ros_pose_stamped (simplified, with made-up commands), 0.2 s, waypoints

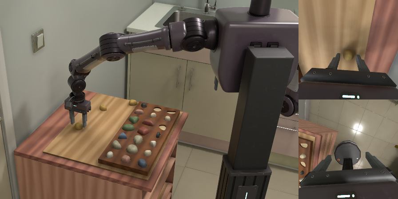R 373 -44 983, 0 0 -100, 0 -100 0, 110. L 297 665 838, 0 0 -100, 45 90 0, 51. Base. Camera -1308 551 1915, 85 -11 -51, -10 -99 5
right_pose: {position: {x: 0.3730, y: -0.0438, z: 0.9832}, orientation: {x: 1.000, y: 0.000, z: -0.001, w: 0.001}}
right_gripper: {position: 0.1100}
left_pose: {position: {x: 0.2972, y: 0.6649, z: 0.8385}, orientation: {x: 0.229, y: 0.973, z: -0.002, w: 0.003}}
left_gripper: {position: 0.0508}
base: {forward: 0.0000, left: 0.0000, turn_left: 0.000}

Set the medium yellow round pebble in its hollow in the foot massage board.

right_pose: {position: {x: 0.3730, y: -0.0434, z: 0.9833}, orientation: {x: 1.000, y: 0.000, z: -0.001, w: 0.001}}
left_pose: {position: {x: 0.2982, y: 0.6649, z: 0.8297}, orientation: {x: 0.229, y: 0.973, z: -0.001, w: 0.004}}
left_gripper: {position: 0.0308}
base: {forward: -0.0005, left: -0.0002, turn_left: 0.000}
